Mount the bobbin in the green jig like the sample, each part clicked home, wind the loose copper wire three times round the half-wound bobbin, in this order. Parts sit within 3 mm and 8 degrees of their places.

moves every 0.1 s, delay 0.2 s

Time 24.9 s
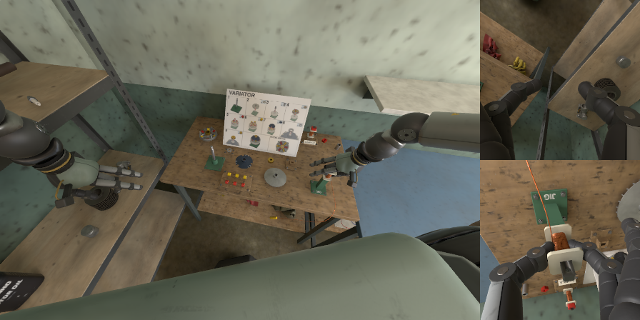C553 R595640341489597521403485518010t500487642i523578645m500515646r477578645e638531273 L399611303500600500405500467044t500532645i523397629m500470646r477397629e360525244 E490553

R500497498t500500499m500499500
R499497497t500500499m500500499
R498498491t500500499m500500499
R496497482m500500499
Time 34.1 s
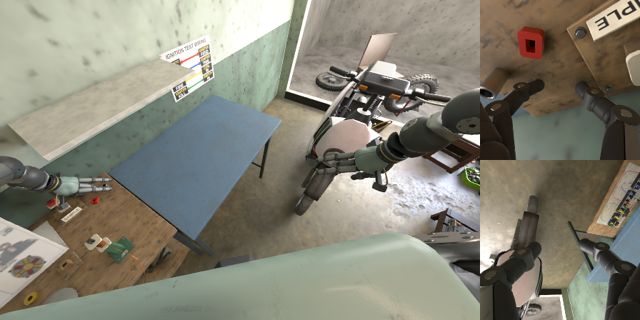C553 R591615323489597519403485518046t500468645i523603629m500531647r477603629e630503254 L325669331497597523406505466036t500527645i523397629m500474646r477397629e361558258 E490553

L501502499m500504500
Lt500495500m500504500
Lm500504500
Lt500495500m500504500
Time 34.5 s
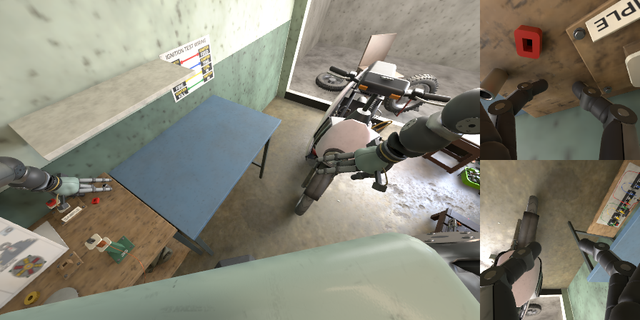C553 R591615323489597519403485518046t500468645i523603629m500531647r477603629e630503254 L324669331496597523406504465028t500524645i523397629m500478646r477397629e361559259 E490553

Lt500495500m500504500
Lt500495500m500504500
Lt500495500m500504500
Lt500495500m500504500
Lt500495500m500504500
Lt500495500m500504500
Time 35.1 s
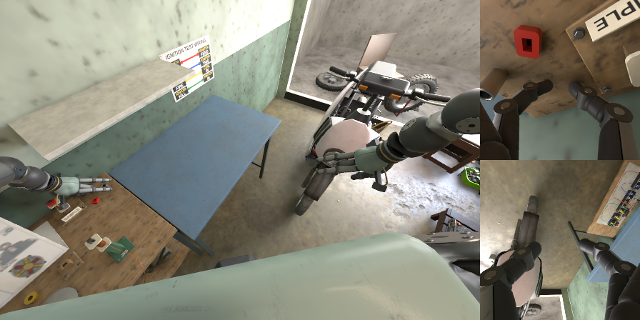C553 R591615323489597519403485518046t500468645i523603629m500531647r477603629e630503254 L324669331496597523406504465017t500519645i523397629m500484646r477397629e361559259 E490553

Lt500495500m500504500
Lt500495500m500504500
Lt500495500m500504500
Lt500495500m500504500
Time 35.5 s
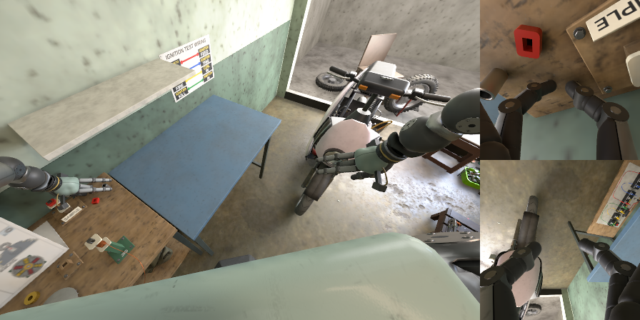C553 R591615323489597519403485518046t500468645i523603629m500531647r477603629e630503254 L324669331496597523406504465009t500515645i523397629m500489646r477397629e361559259 E490553

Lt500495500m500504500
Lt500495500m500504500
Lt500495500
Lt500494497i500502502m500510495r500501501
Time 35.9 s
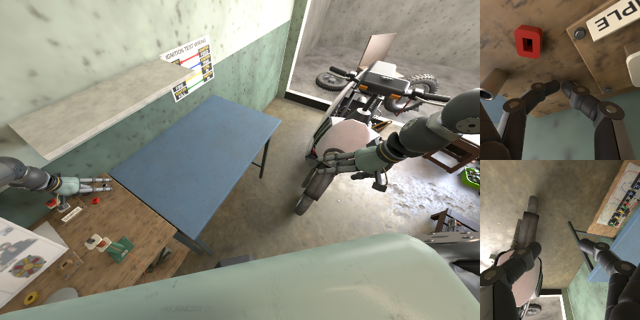C553 R591615323489597519403485518046t500468645i523603629m500531647r477603629e630503254 L324669331496597523406505465000t500510645i523397629m500494646r477397629e361559259 E490553

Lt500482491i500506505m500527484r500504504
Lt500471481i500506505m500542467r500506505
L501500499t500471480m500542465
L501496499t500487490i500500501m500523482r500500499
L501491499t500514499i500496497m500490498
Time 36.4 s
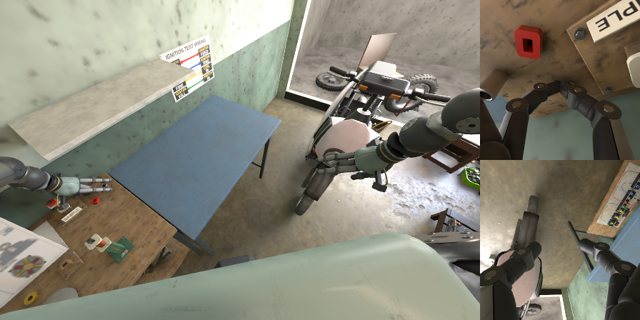C553 R591615323489597519403485518046t500468645i523603629m500531647r477603629e630503254 L324670331496597523406505466000t500507644i523401633m500496646r477401632e361559258 E490553

L501486498t500530501i500495496m500470501r500495496
L502484497t500529502m500468503r500496497
L504484496500501500500m500476503r500496496
L507486494500502500500t500510501r500496497
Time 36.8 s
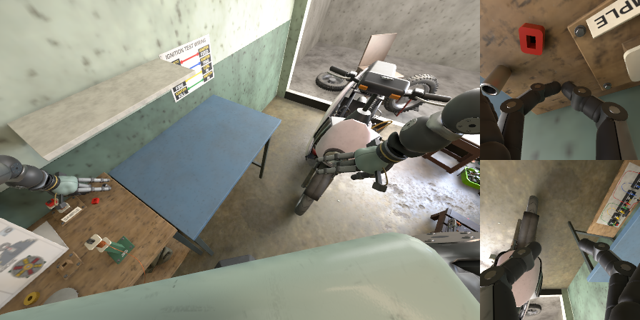C553 R591615323489597519403485518046t500468645i523603629m500531647r477603629e630503254 L325667330497597523406505465009t500516643i523400631m500489644r477405636e360557257 E490553

L511490492499502499500t500504500m500497500r500496496
L514494490499502499500t500501500r500496497
L515497488499502500500m500501500r500496496
L515498488500503500500t500499500
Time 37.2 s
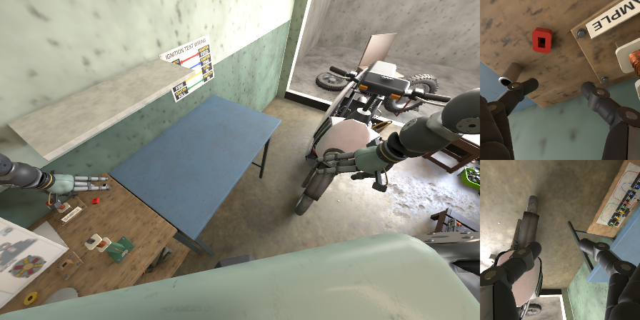C553 R591615323489597519403485518046t500468645i523603629m500531647r477603629e630503254 L328661328498597523406505467053t500536645i523398630m500465647r477403634e358554252 E490553

L515499489500503499500r500497497
L513500490499502499500m500501500e498496495
L510499493t500499500
L506499496500501500500
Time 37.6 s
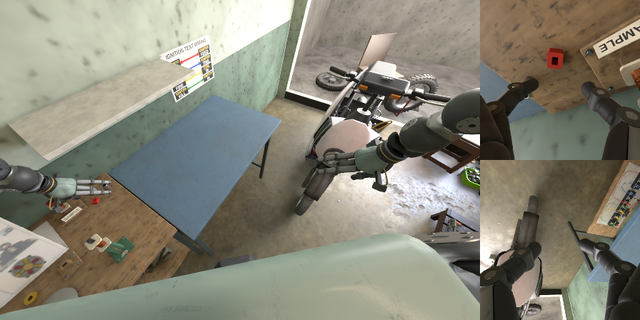C553 R591615323489597519403485518046t500468645i523603629m500531647r477603629e630503254 L334661324499598522404506471052t500536645i523398630m500466647r477399630e357553246 E490553

hold
hold
L500504498m500501500
L500510498t500496500m500505500
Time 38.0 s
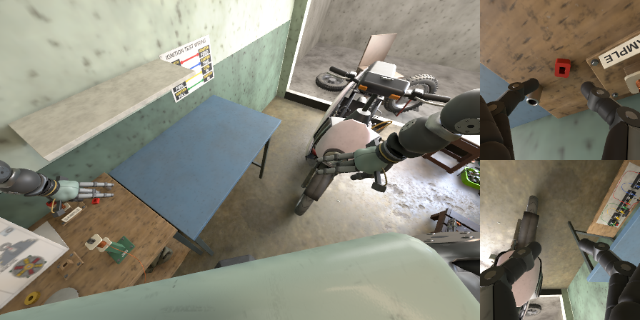C553 R591615323489597519403485518046t500468645i523603629m500531647r477603629e630503254 L337661322500598521404506473051t500535645i523398630m500466647r477398630e356552244 E490553

L500513499t500495500
L500512500t500495500m500506500
L501512499t500495500m500506500
L501509499t500495500m500506500
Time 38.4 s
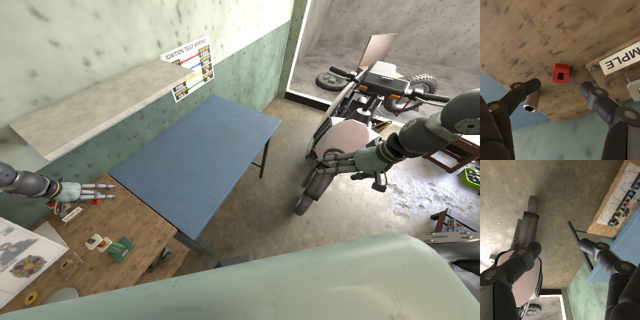C553 R591615323489597519403485518046t500468645i523603629m500531647r477603629e630503254 L336665321500598521404506473046t500533645i523398630m500470647r477398630e356554246 E490553

L501505499t500495500m500506500
Lt500495500m500506500
L501500499t500495500m500506500
Lt500495500m500506500
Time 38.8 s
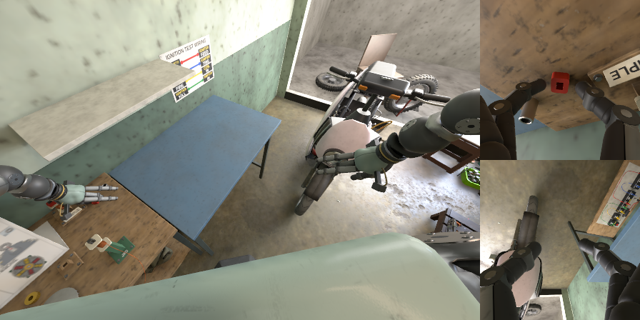C553 R591615323489597519403485518046t500468645i523603629m500531647r477603629e630503254 L337670321500598521404506473034t500528645i523398630m500476647r477398630e357555247 E490553

Lt500495500m500506500
Lt500495500m500506500
Lt500495500m500506500
L500500499500499500500t500494498m500510496
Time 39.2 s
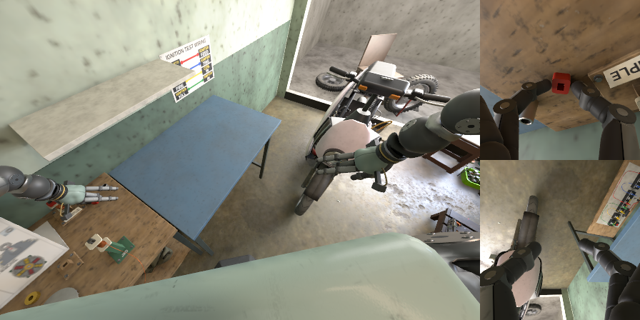C553 R591615323489597519403485518046t500468645i523603629m500531647r477603629e630503254 L337670321500598521404506473022t500523645i523398630m500483647r477398630e357556247 E490553

Lt500480491i500502502m500530483r500504504
Lt500468483i500506505m500545467r500506505
Lt500465479i500508506m500548461
L501499499t500469484i500507506m500543470r500506505
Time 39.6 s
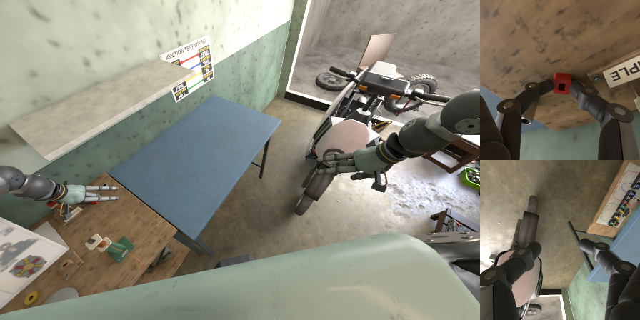C553 R591615323489597519403485518046t500468645i523603629m500531647r477603629e630503254 L336670321499598521404505472017t500520645i523398630m500486647r477398630e357556247 E490553

L501497499t500475488i500506505m500537477r500507505
L502490498t500481492i500507504m500530484
L503481496500501500500t500484494i500507505m500526487r500507505
L507469493500502501500r500507504
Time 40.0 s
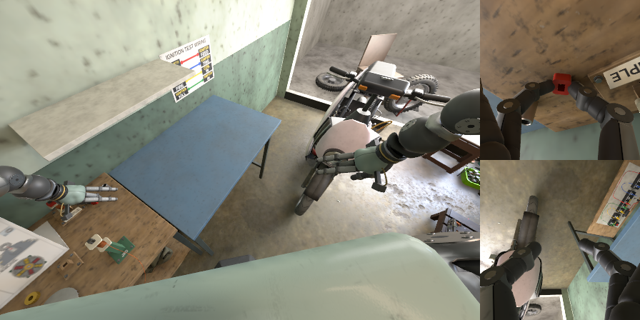C553 R591615323489597519403485518046t500468645i523603629m500531647r477603629e630503254 L337670321499598521404506472015t500519644i523406636m500486646r477406636e357556247 E490553

L513461488500503501500r500507504
L522460482500506500500t500482493i500498499m500529485r500504502
L528463478500509500500t500478490m500533481r500504502
L532465476500511500500t500474488m500538476r500504502
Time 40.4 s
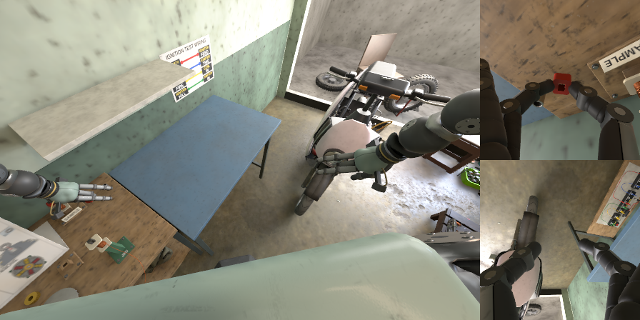C553 R591615323489597519403485518046t500468645i523603629m500531647r477603629e630503254 L340658318499598522403505474016t500520644i523413641m500486646r477415642e355552238 E490553

L534467475499512500500t500471485m500542471
L534469476499512500500t500468483m500545467r500503501
L535471479500513500500t500465480m500548462
L536474482500514500500t500466480r500502501
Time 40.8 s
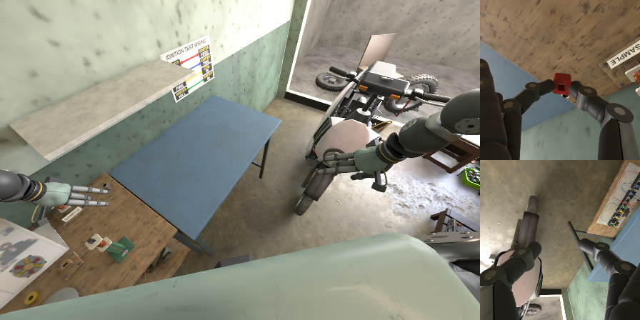C553 R591615323489597519403485518046t500468645i523603629m500531647r477603629e630503255 L353643309502598521401505489015t500519644i523413641m500486646r477419644e354551223 E490553

L536477485499514500500m500549461r500502501
L536480488499515499500
L537482491499516499500
L535484493499515500500
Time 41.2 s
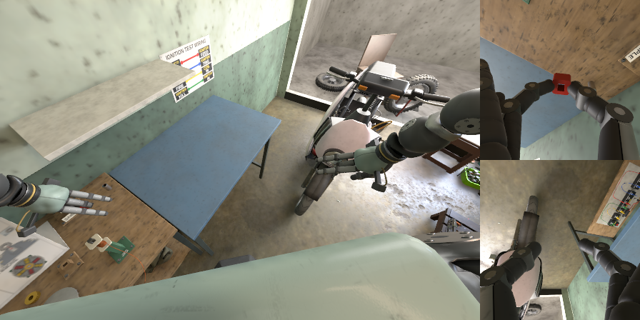C553 R591615323489597519403485518046t500468645i523603629m500531647r477603629e630503255 L368631301506598521401504510015t500518644i523413641m500486646r477421645e355552215 E490553

L533486494500514500500
L526489495500511499500t500471485m500544469r500502500
L517492496500507500500t500477489i500502501m500538476r500504502
L509495498500504500500t500482493m500531484r500505502
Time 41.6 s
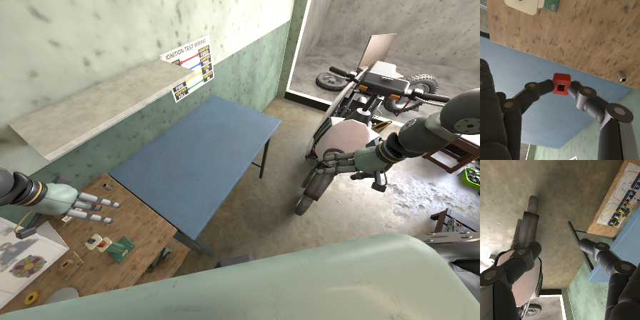C553 R591615323489597519403485518046t500468645i523603629m500531647r477603629e630503255 L384624298511598518405504532015t500518644i523413641m500486646r477422645e355551216 E490553

Lt500485494i500500499m500527486r500502501
L500500499r500499499
Li500495497m500527487r500497499
hold
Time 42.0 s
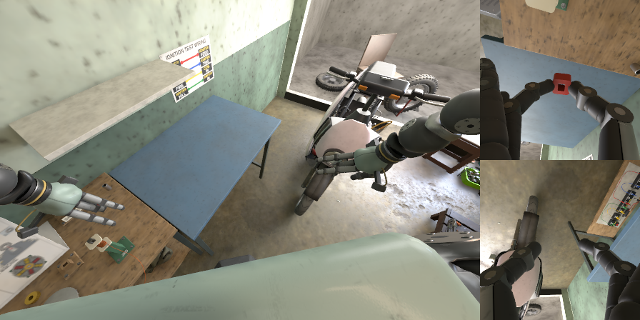C553 R591615323489597519403485518046t500468645i523603629m500531647r477603629e630503255 L388622297512598517408504538016t500519644i523417644m500486646r477426647e354550217 E490553

hold
L501499500
L501499501 B500500501
L501499502500501500500 B499499503
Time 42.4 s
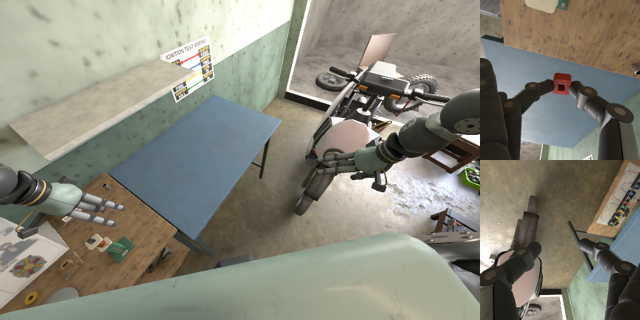C553 R591615323489597519403485518046t500468645i523603629m500531647r477603629e630503255 L388622297512598517408505538016t500519644i523415642m500486647r477423646e354550217 E490553

L501499503 B499498505
L501499505500501500500i500497498r500499499 B499498506
L502499506500502500500 B498497507
L502499508500502500500 B498496509
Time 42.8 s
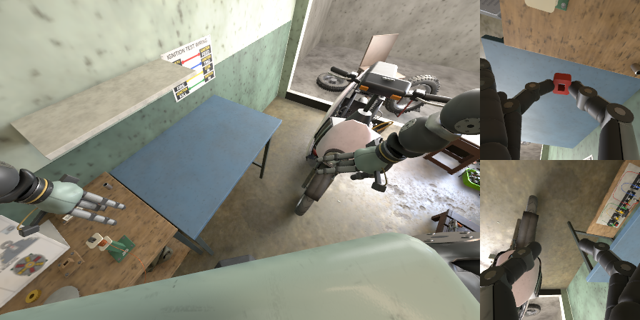C553 R591615323489597519403485518046t500468645i523603629m500531647r477603629e630503255 L389622299513598517408505539016t500519644i523414642m500486647r477423646e355550219 E490553

L502499509500502500500 B498496510
L503499510500502500500 B498496511
L503500511500503500500 B497495513
L503499512501503500500 B497495514
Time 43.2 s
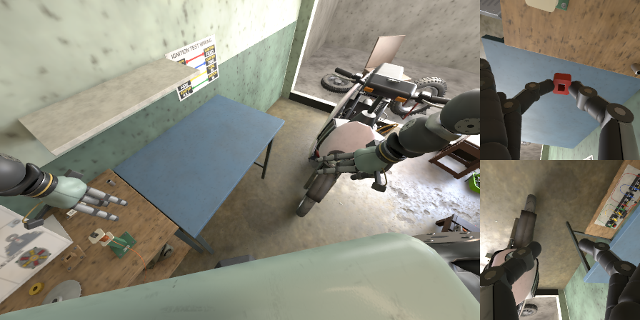C553 R591615323489597519403485518046t500468645i523603629m500531647r477603629e630503255 L389622302513598517409505542016t500519644i523414642m500486647r477423645e354549223 E490553

L504499514501503500500 B497495515
L505499515500503500500 B496494516
L505499516500504500500 B496493518
L506499516500504500500 B496493519
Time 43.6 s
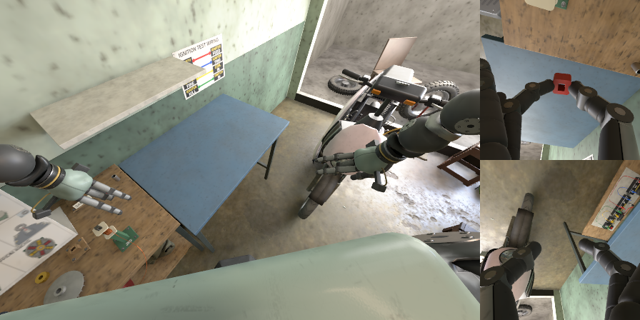C553 R591615323489597519403485518046t500468645i523603629m500531647r477603629e630503255 L390622308514598516411505546016t500519644i523413642m500486647r477422645e354547229 E490553

L506499517500504500500 B496493519
L506499518501504500500 B496492520
L507499518501504500500 B496492521
L507499519500504500500 B495492522
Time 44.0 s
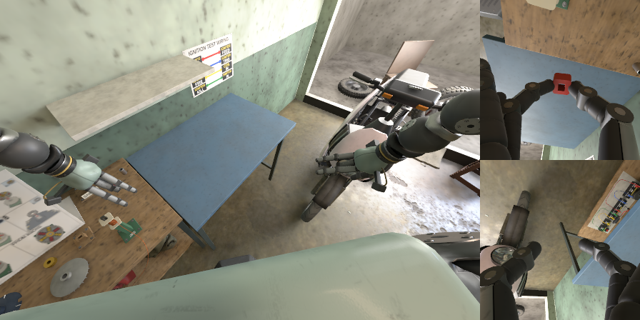C553 R591615323489597519403485518046t500468645i523603629m500531647r477603629e630503254 L393622316515598515414505551016t500519644i523413642m500486647r477422645e355545238 E490553

L508499519500505500500 B495492522
L509499519500505500500e507492524 B495491523
L509499520500505500500 B495491524
L509498521501505500500 B495491524
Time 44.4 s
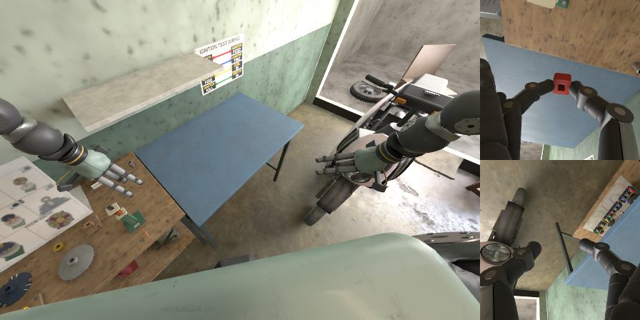C553 R591615323489597519403485518046t500468645i523603629m500531647r477603629e630503254 L396622324516598514418505557016t500519644i523413642m500486647r477422645e357544247 E490553

L510499520501505500500 B495491524
L510499520500505500500 B495491524
L511499521500505500500 B495491525
L512499521501505500500 B495491525
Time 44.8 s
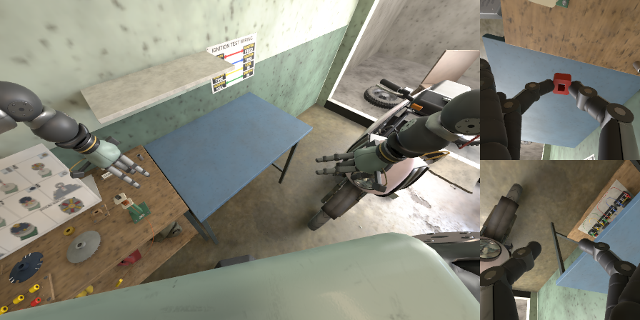C553 R591615323489597519403485518046t500468645i523603629m500531647r477603629e630503254 L400622334517598513422505563016t500519644i523413642m500486647r477422645e360541257 E490553

L512499519501504500500 B495491524
L512499519500505500500 B495491524
L512499518500505500500 B495491523
L512500518500505500500 B495491524
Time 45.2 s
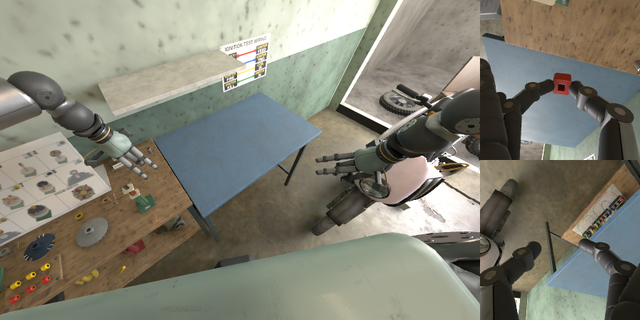C553 R591615323489597519403485518046t500468645i523603629m500531647r477603629e630503254 L405622343518598512427505568016t500519644i523413642m500486647r477422645e365540267 E490553

L512500518500504500500 B495491524
L512499517501504501500 B495491523
L512499516501505500500 B495492521
L512499515500504500500 B496493521
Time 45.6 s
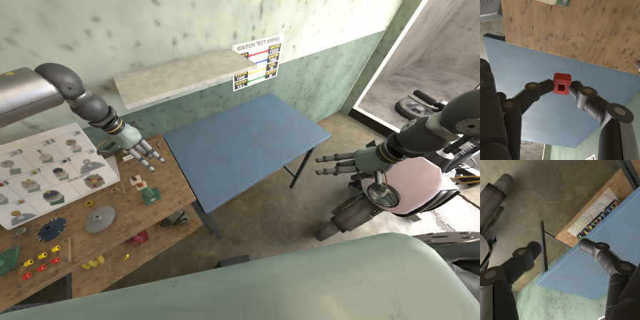C553 R591615323489597519403485518046t500468645i523603629m500531647r477603629e630503254 L410622352519598510432506573016t500519644i523413642m500486647r477422645e371539276 E490553

L511499514500504500500 B496492521
L511499514500504500500 B496492520
L511500513500504500500 B496493519
L511499511501504500500e515496514 B496494517
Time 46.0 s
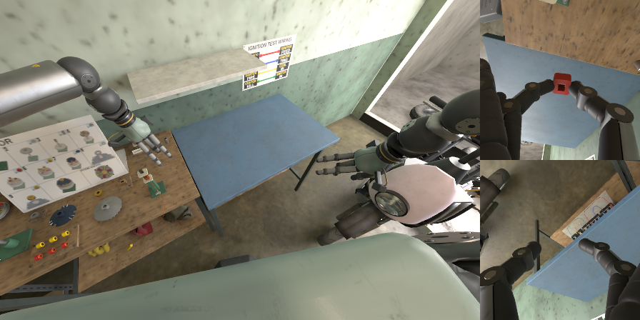C553 R591615323489597519403485518046t500468645i523603629m500531647r477603629e630503254 L415622359519598509437505578016t500519644i523413642m500486647r477422645e377538284 E490553

L510499510501503500500 B496494516
L509499510500503500500 B497494515
L509499509500503500500 B497495515
L509499509 B497495513
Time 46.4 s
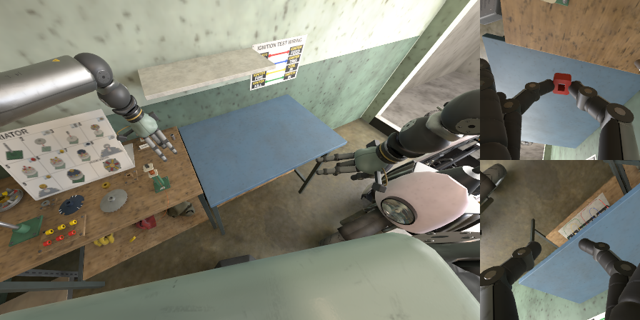C553 R591615323488597519403485518046t500468645i523603629m500531647r477603629e629503254 L420622364520598508442505581016t500519644i523413642m500486647r477422645e383537289 E490553

L507499507500502500500 B498496512
L506499505500503500500 B498496510
L505499505 B498497509
L504500504501501500500 B498497507
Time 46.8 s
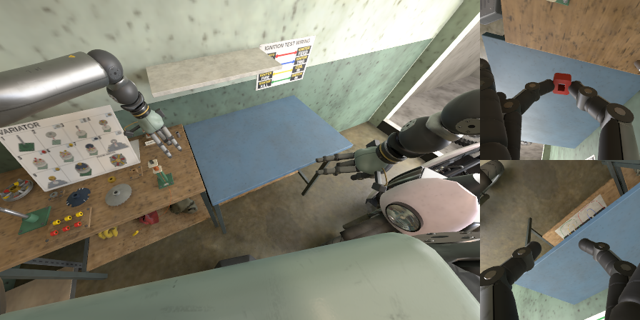C553 R591615323488597519403485518046t500468645i523603629m500531647r477603629e629503254 L424622369520598507445505583016t500519644i523413642m500486647r477422645e388537294 E490553

L504499503501501500500 B499498506
L503500501500501500500 B499498505
L501500500 B499499503
hold
